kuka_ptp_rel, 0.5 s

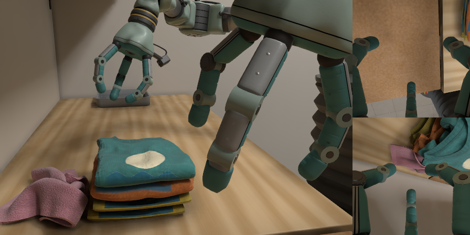R joints 91 59 -81 102 105 -89 -1, 588 -320 174, 46 12 -88, 26 93 26, 52, tips 0 -35 146, 29 16 145, -28 16 146. L joints 111 26 -110 72 -90 80 -67, 642 127 199, 21 -23 -95, 3 -97 24, 110, tips 0 63 147, 55 -31 147, -55 -31 147. Torso joints 261. Base. Camera 823 323 289, -49 -83 -24, -86 51 0

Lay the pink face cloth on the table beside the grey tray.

R: PTP_REL {A1 -0.51, A2 -6.45, A3 -2.44, A4 -15.04, A5 3.05, A6 -2.48, A7 6.13}
R: GRIP(20.7)
R: SET_thumb({thumb_x 0.0, thumb_y 10.2, thumb_z -2.0})
R: SET_index({index_x -10.9, index_y -7.0, index_z -3.7})
R: SET_middle({middle_x 11.1, middle_y -7.2, middle_z -3.7})
L: PTP_REL {A1 0.04, A2 0.04, A3 0.00, A4 0.11, A5 -0.02, A6 -0.02, A7 0.07}
L: GRIP(110.1)
